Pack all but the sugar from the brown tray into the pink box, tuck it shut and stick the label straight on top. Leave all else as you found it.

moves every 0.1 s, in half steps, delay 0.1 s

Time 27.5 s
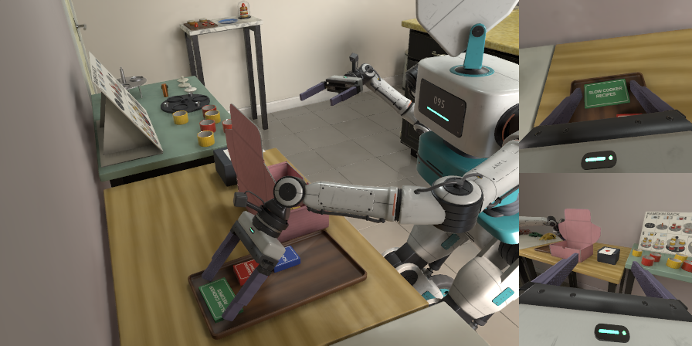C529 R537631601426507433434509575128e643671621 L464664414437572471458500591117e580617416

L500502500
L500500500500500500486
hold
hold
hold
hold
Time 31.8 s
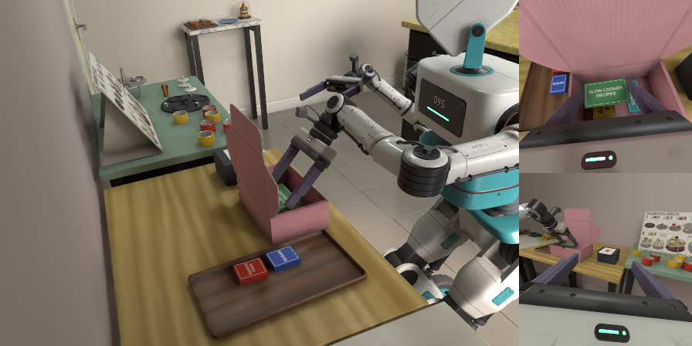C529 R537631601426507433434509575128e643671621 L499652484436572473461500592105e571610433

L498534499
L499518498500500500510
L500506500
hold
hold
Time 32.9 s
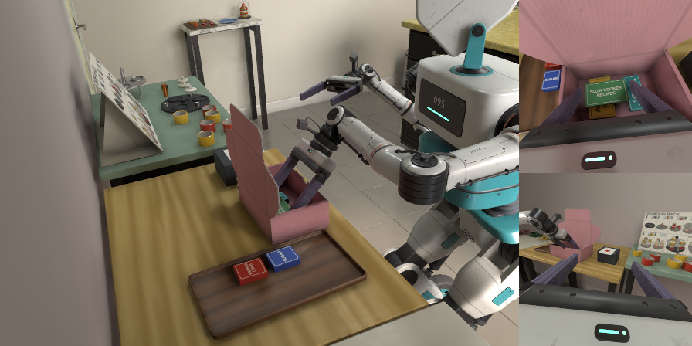C529 R537631601426507433434509575128e643671621 L500656485436572473462500592115e571612433

L527426477499502502460
L521438452499504504460
L514460427497506505500
L508478410498506507500
L505488405498506509470
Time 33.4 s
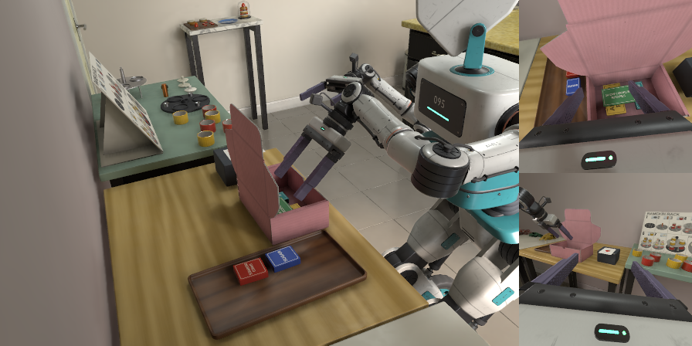C529 R537631601426507433434509575128e643671621 L506639475433569475465500594098e576604422

L504496403497508509500
L504504403496508507500
L505510405496506507500
L503518407497506509500
L498528411497508509500e585518443
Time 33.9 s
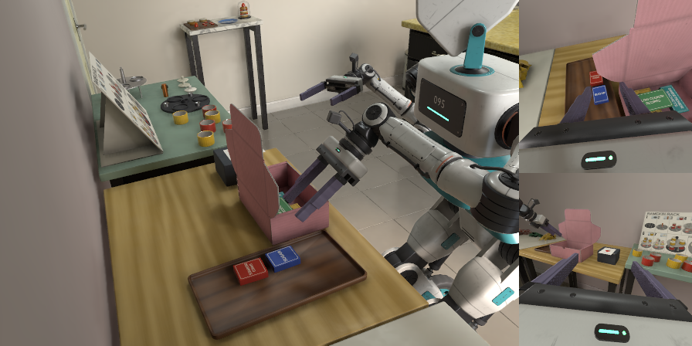C529 R537631601426507433434509574128e643671621 L508638448425563478472499596068e596608399

L483530417498508509500
L468526430498506507500
L455526455497504505500
L449528482499502504500
L458526500
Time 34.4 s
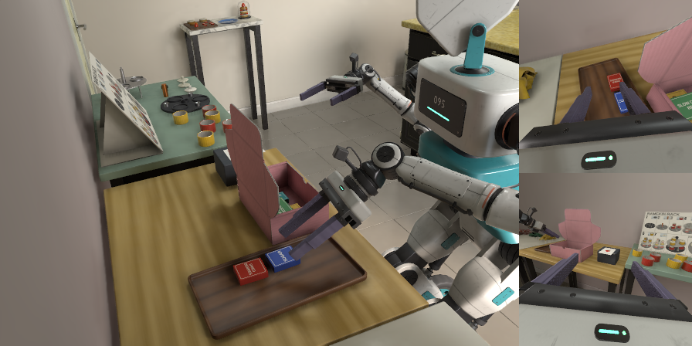C529 R537631601426507433434509575128e643671621 L501646428420557482478500598068e611613390

L474520504
L489510503
hold
hold
hold
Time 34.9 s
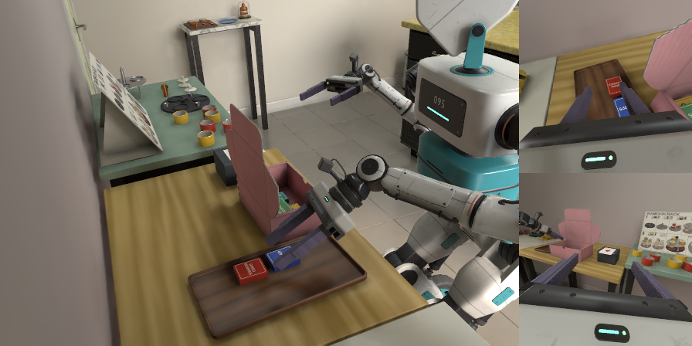C529 R537631601426507433434509575128e643671621 L495650428419556482478500598068e607615392

L492506502
L481514506
L466522512
L455528518500498500500
L455532516e462508526
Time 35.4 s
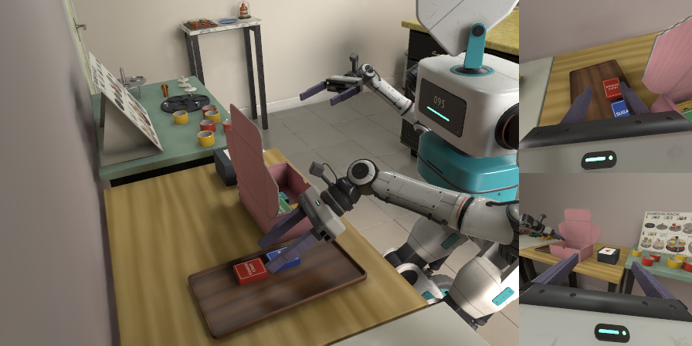C529 R537631601426507433434509575128e643671621 L489654430419556482478500598068e603617394

L460532514
L474530510
L487530506
L494522502
L498514501
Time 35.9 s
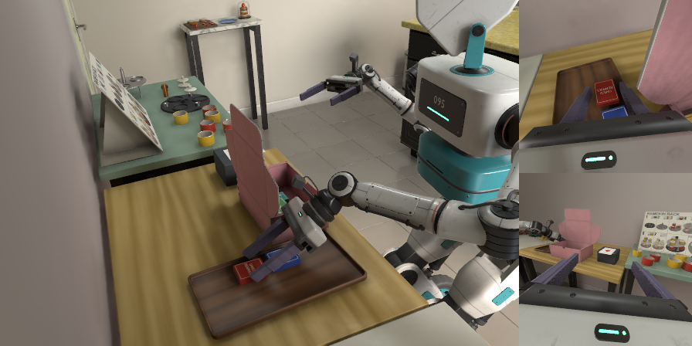C529 R537631601426507433434509575128e643671621 L481662433419556481477500597068e596620400

hold
hold
L500500500
L500500500500500500497
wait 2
L500500500500500500496
hold
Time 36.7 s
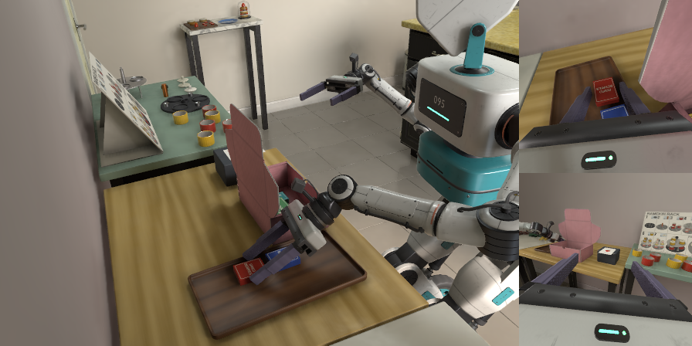C529 R537631601426507433434509575128e643671621 L481664433419556481477500597065e595621400

L500500500500500500497
hold
L500500500500500500497
hold
L500500500500500500497
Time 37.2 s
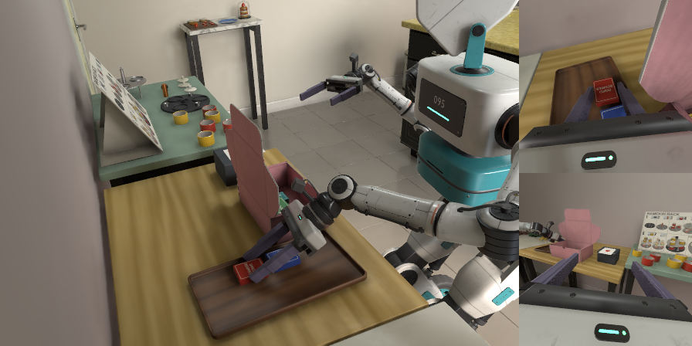C529 R537631601426507433434509575128e643671621 L481664433419556481477500597058e595621400

hold
L500500500500500500497
hold
L500500500500500500497
hold
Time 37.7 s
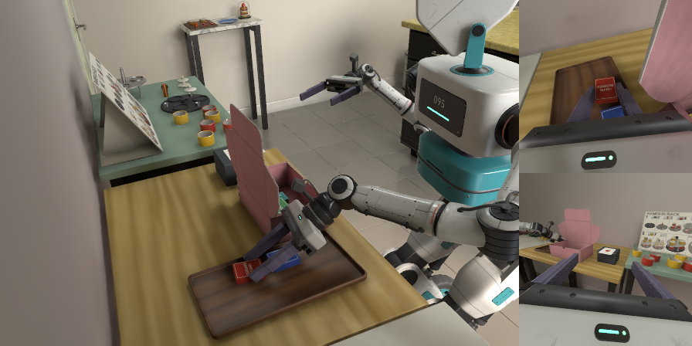C529 R537631601426507433434509575128e643671621 L481664433419556481477500597052e595621400

hold
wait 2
L500494500
L502486499
L513472496
L532458488
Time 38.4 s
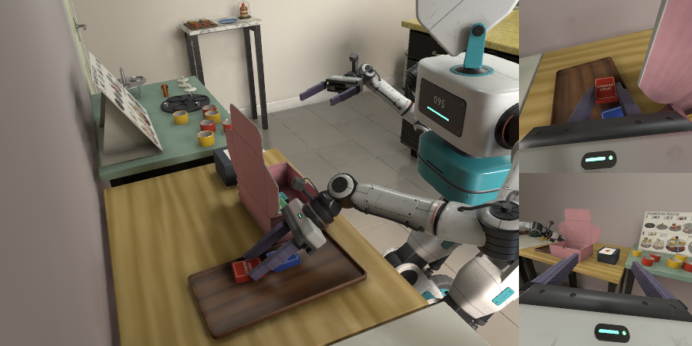C529 R537631601426507433434509575128e643671621 L481662433419556481477500597050e596621400

L549446481
L560444478
L561452480
L547460484
L528476489
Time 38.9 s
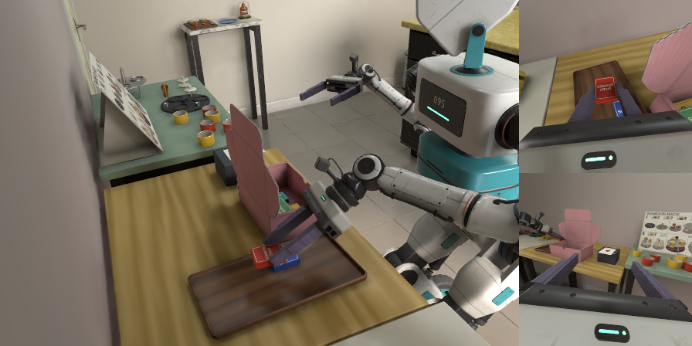C529 R537631601426507433434509575128e643671621 L495649428419556481477500597050e606615392

L511490495
Le500492500
hold
hold
hold
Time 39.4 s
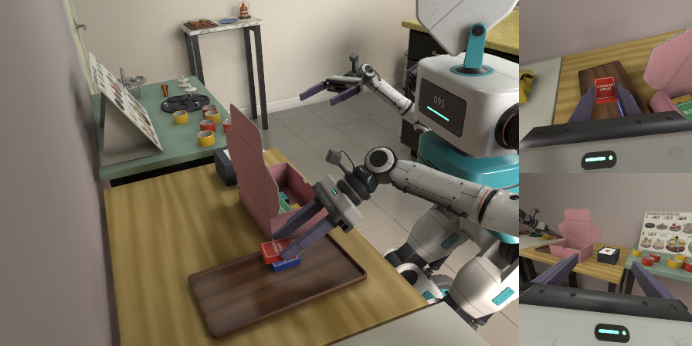C529 R537631601426507433434509575128e643670621 L499645427419556481477500597050e610613390

L512494507500498500500
L528488517500496500500
L541488538500496500500
L549494558500494500500
L546496576500494500500
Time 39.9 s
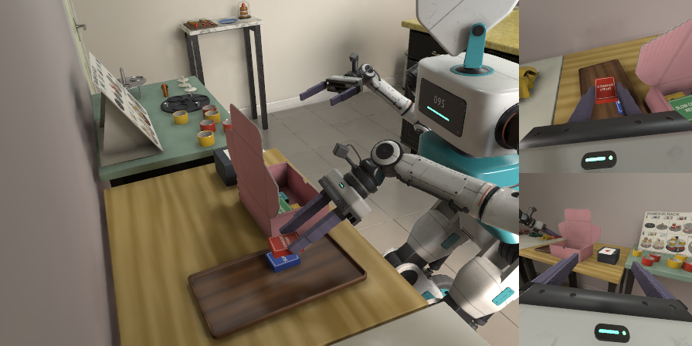C529 R537631601426507433434509575128e643670621 L504644431420556480475499597050e609613390

L539496587500494500500e438494537
L528492592500492500500e423488550
L516490593499492498500
L497488595499494498500
L483488595500494500500e420462589
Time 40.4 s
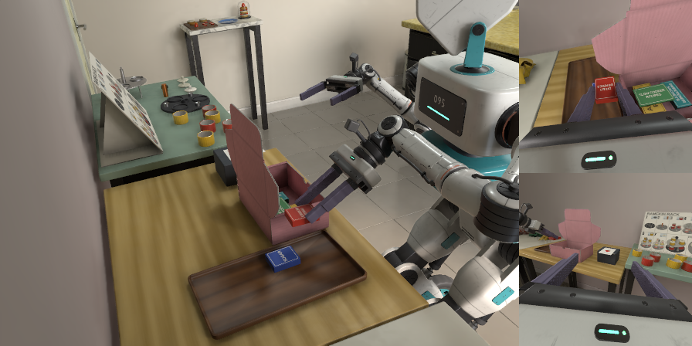C529 R537631601426507433434509575128e643670621 L513642455421556474469500595050e592611402

L471490592500494500500e432440592
L466494588500494500500e444444592
L465510577500496500500e457460586
L465528563500496500500
L472548538
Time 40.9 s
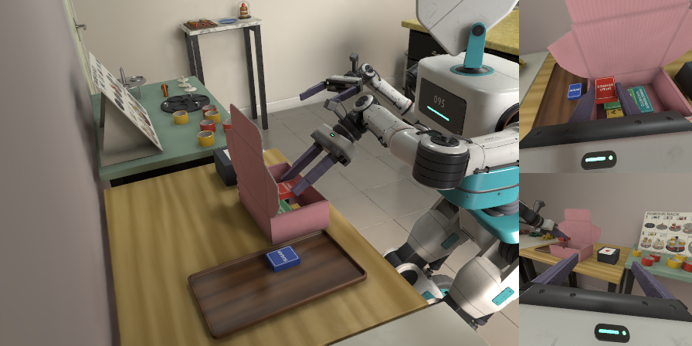C529 R537631601426507433434509575128e643670621 L506641480423556469463500593050e574599427

L482562516
L489560505
L494548500
L498530499
L499516498500500500516
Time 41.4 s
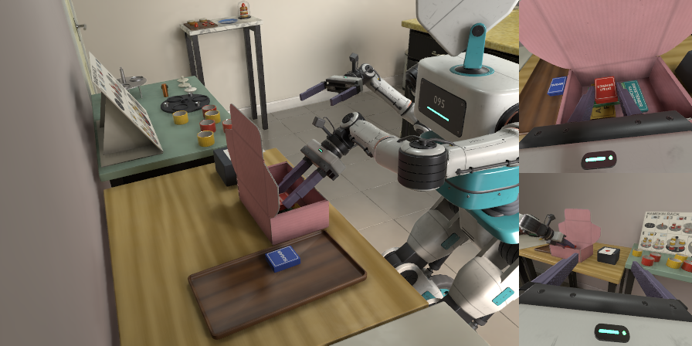C529 R537631601426507433434509575128e643671621 L501655485423556468462500592050e570607434

hold
L500502500
hold
hold
hold
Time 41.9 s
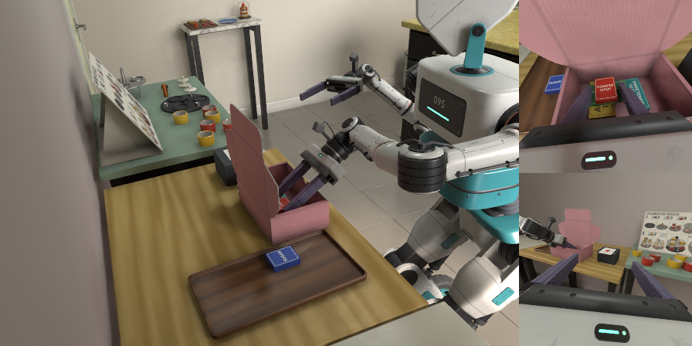C529 R537631601426507433434509575128e643671621 L501657485423556468462500592066e570608434

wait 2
R490496486500500500460 L507482502
R474494468500500500460 L516460506
R457488448500500500460 L522436504e507444494
R445484435 L524416497500502500478e514422490
R440482426502500499500 L518410478501504498500e524432470
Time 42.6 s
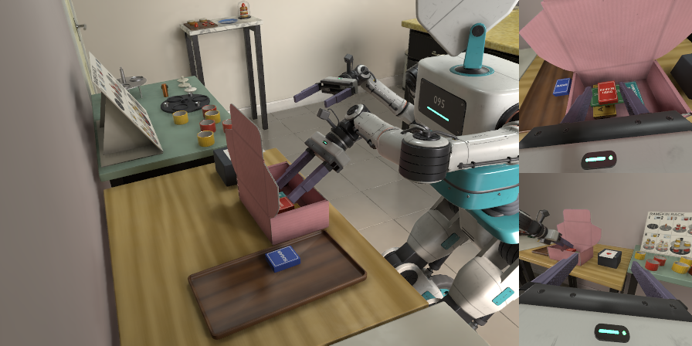C529 R530629592426507433434509574122e639670623 L504646485423556469462500593066e571602434

R437482423502500499460 L508416456501506496500
R435482423500500500460 L496426437499510496500
R437482423500500500473 L488432426499512496500
R437480423502500499500 L484436426501514496500
R437480423506498498500 L484440432500518494500
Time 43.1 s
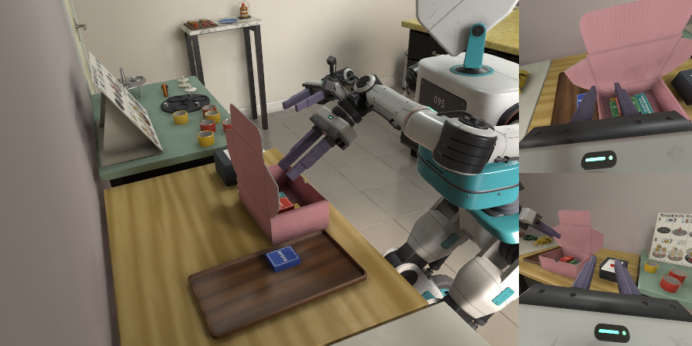C529 R512624571427508433433509574044e622664634 L505624470423558475471501596044e581589419

R440482424511494495500 L483446443500524492500
R445484427514490492500 L484454453499528490500
R450486438514490492500e404412523 L487462462499528490500
R456488451512494492500e415444496 L488468472500524492500
R459488454513494494500e414492463 L487470479500522492500
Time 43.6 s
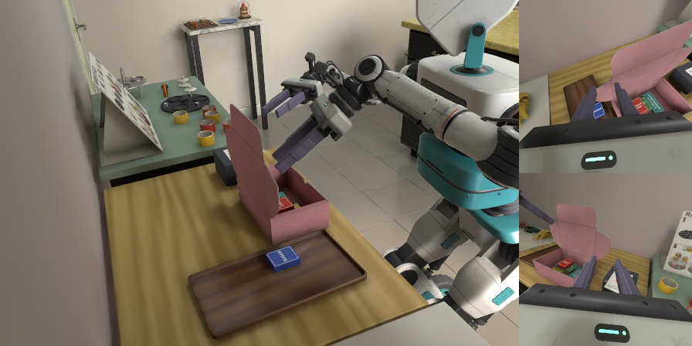C529 R497620551432520429428505570044e594644644 L500611456425565494494503600044e595588404

R454484443514490492500e393514430 L489478484500526492500
R448480430516488491500e382498414 L491486490501532489500
R449480428520486490500e393464422 L493498498500534487500
R453482435521486487500e407446428 L496506507498536488500
R464484448523486487500 L494518514499532490500
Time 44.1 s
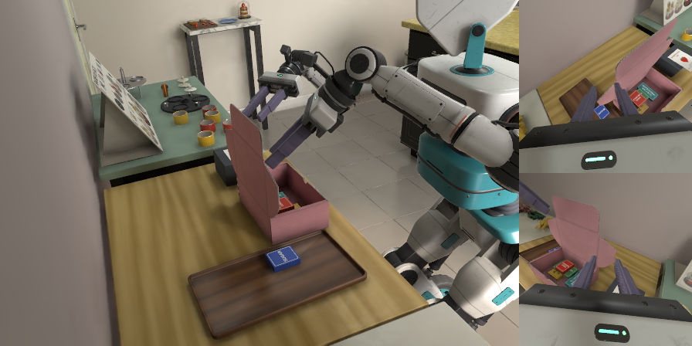C529 R484615534443538427421501562044e566640626 L498607454433573515523501597044e597589402

R471488459525484486500 L488528516500526492500
R478488467527484486500 L484530515500516494500
R480488468527484486500 L483526512499506498500
R481488470527482486500 L487516506
R483490470527482486500 L494506502500500500500
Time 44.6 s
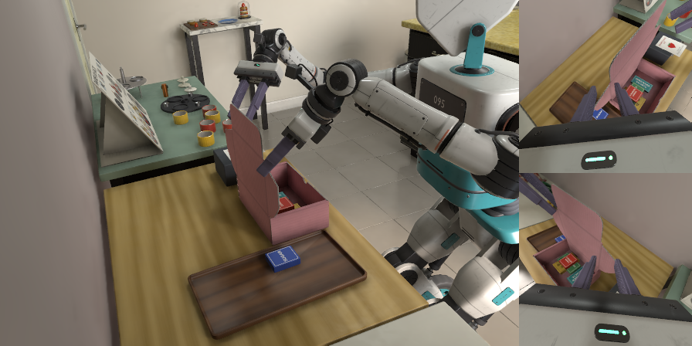C529 R477612523462562432412499548044e548622607 L494614458441576525539500592044e593592404

R482496468524486489500
R481508466518490490500
R483516470511494495500
R484520475506498498500
R490514486
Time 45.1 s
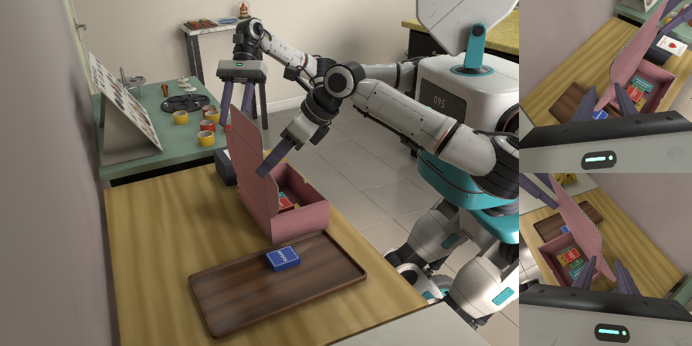C529 R472613514476576440407500537044e542604586 L494614458441577525539500592044e592593404

R496506495
hold
hold
R498510501 L499510498
R498522499 L498522499
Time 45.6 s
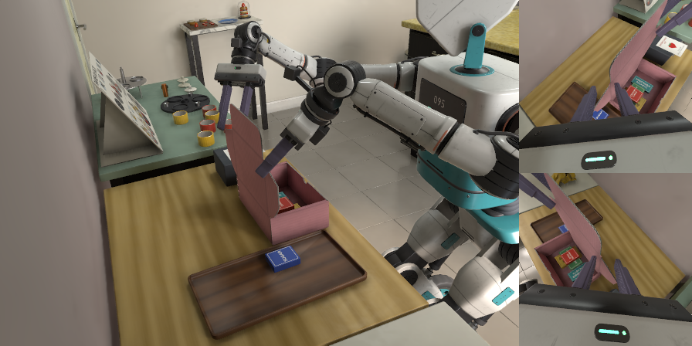C529 R471614513476577441407500538044e542604584 L494614458441576525539500592044e592593404

R496532499499502498500 L496532499
R496532499500504500500 L498532499500496500500
R500522500500514500500 L499522498500486500500
R505510503500524500500 L502510501500476500500
R507506504500530500500 L505504503500470500500
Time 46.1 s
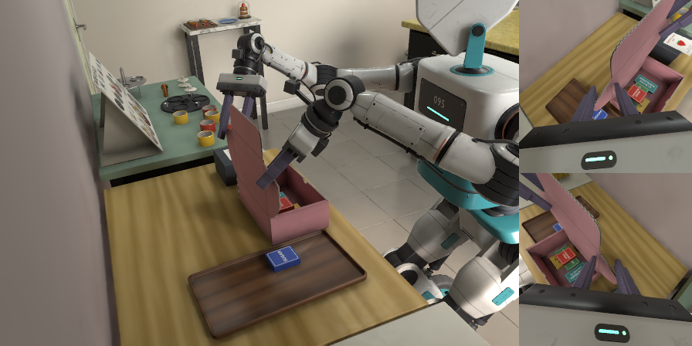C529 R471621513471577443411500545044e542610587 L493621457439576521532500595044e593595403

R505504503500532500500 L505504503500466500500
R504504501499534498500 L505504503500466500500
R504504501499534498500 L505504503500466500500e491476517
R506504500499534498500 L504504505502466499500
R506504498499534498500 L504504507502466499500
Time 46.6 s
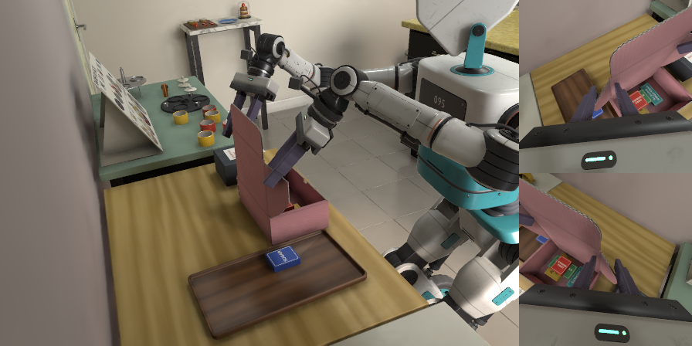C529 R473621514454577455429499570044e543613592 L495621458435576500501500600044e591590406

R508504498500534500500 L504504507500466500500
R507502496498534501500 L503504510499466498500
R508502493498534499500 L501502510502466499500
R510502491499532498460 L502502512502466499460
R511502488499528498460 L503502516502472499460
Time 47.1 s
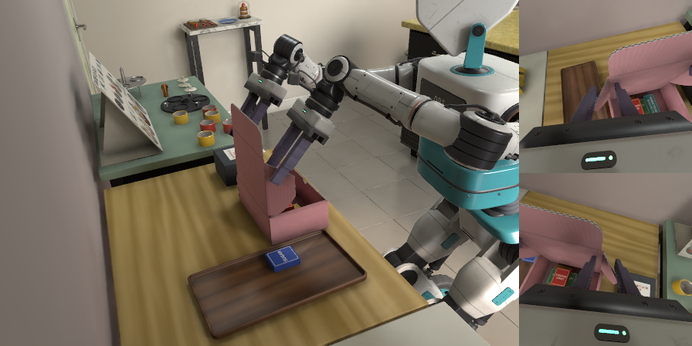C529 R475621513442576472456500590044e542612589 L497621460439576479468500595044e585585415

R513502488499522498460e498498471 L501502518500478500460
R512502490500512500462e498504480 L502502514500488500500e486498523
R507502496 L502502508500496500473e496496507
R504502499 L503500503
R504502501 L505500503
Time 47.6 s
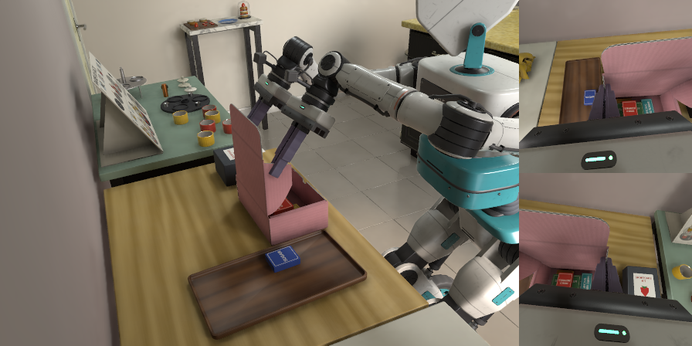C529 R478622512439576480469500595002e542611584 L497622463442576471455500589002e581583423

hold
hold
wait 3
R503502503499500502508 L502500501499500504508
R507504504496500507500 L506502505497502509500
R514508506494500516500 L512506507493500517500
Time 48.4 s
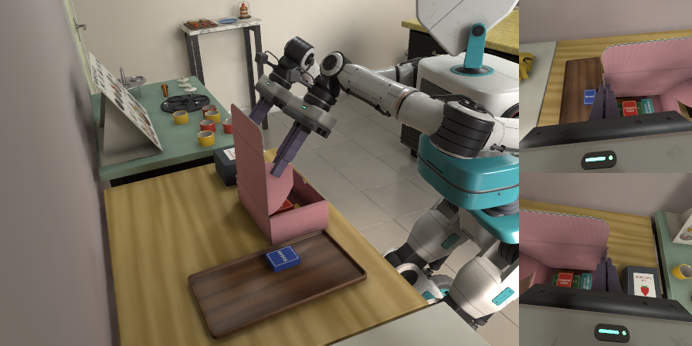C529 R478622512438575479468500595002e542612585 L498622463441575471455500590002e581583422

R521512508492500521500 L521510508492500521500
R528518510491500517500 L529518512493500519500
R533524513493500511500 L534524515496500514500
R536534514497498503500 L536532516499502504500
R536540514501496496500 L538540514503504495500
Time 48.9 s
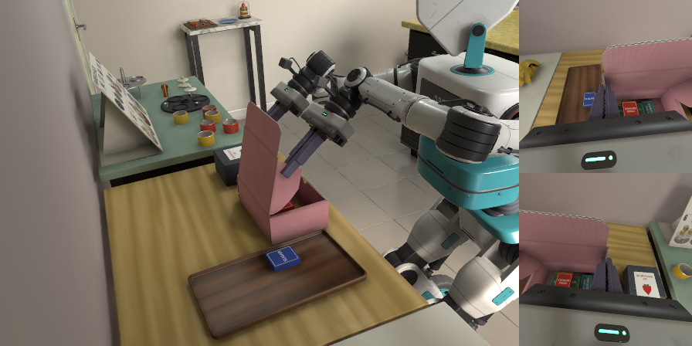C529 R485624515425560473468502595003e545622597 L504624466428560466456498590003e582584419

R533544513502494493508 L533544513502506493508
R529544512505492494500 L528544510500508492500
R519538509506494492500 L519538507
R509528503 L509528503502504491500
R502518501502498493500 L502518501
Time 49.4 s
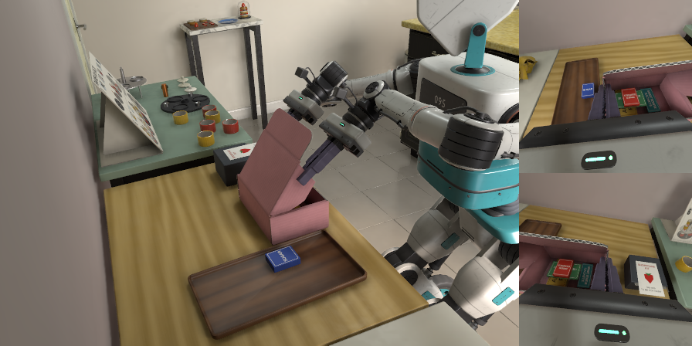C529 R493631518425559470463501593003e548627604 L513631469426559469461499592003e583587417

hold
hold
R498510499 L498510499
R498510499501500498500 L498508499501500498508
R497508497501500498508
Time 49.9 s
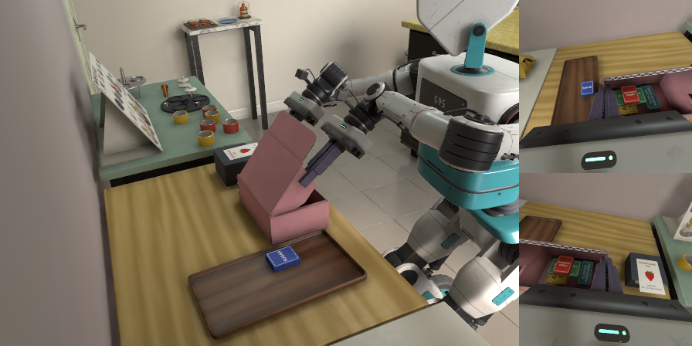C529 R494633519426560470463501593003e548627605 L514633469426560470462499592003e583588417

hold
hold
R498508499
R498508499501500498490 L498508499501500496522
hold
hold
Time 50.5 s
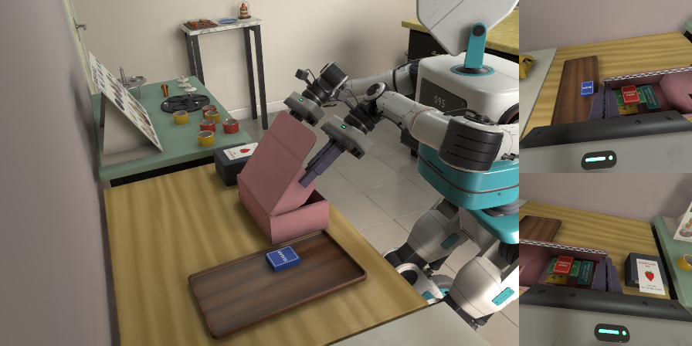C529 R493633519426560470463500593002e548627605 L514633469426560470462499592002e583588417

hold
L500500500
L507494502500506500500
L516486504500514500500
L526478505500522500500e535488462
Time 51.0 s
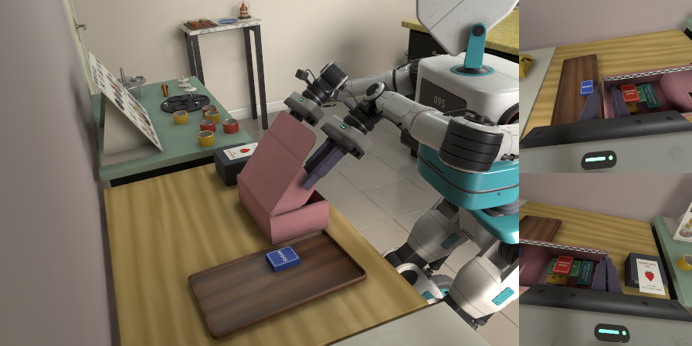C529 R493633519426560470463500593002e548627605 L514633469426561471463500593024e583588416

L535474506500530500500e548488450
L537474497502534499500
L535478483501536498500
L531484470499536498500
L521486460498534501540
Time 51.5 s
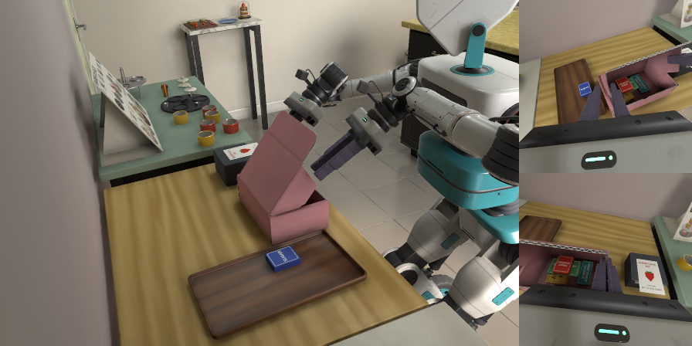C529 R493633519426560470462500593002e548627605 L523626469421562494491499600024e598588401

L498484452494532500540
L474478447487530500540
L448472453480528502540
L429468467476526503524
L427466493473524502500e463476522
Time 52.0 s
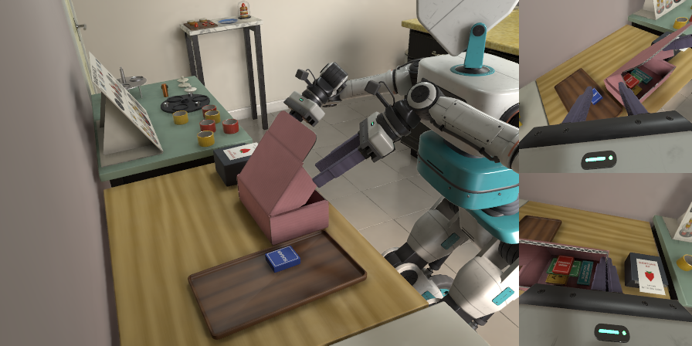C529 R493633519426560470463500593002e548627605 L520620456422562512521509597064e617594389

L433466514473524502500e451468531
L441468534472524504500e446470537
L451474546472524504500
L460474556474524504500
L468474562474524504500
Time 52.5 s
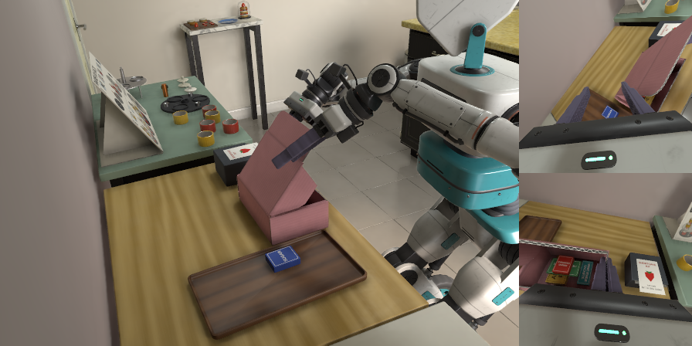C529 R493633519426560470463500593002e548627605 L503611461424563514543533584076e603587398

L476476566474524504500
L482476570474524504500
L491476574476524503500
L498476578476524503500e474464552
L504474576474524504500
